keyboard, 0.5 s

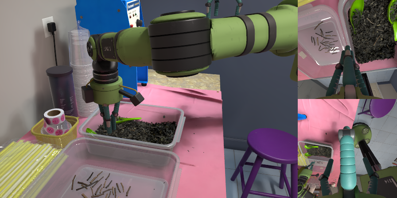R 258 148 954, 0 100 0, 85 0 52, 102. L -111 388 600, 0 100 0, 1 0 100, 8. Camera 1267, 0 45 89, 100 0 0

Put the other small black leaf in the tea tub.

L> d79 f19 w54 q9
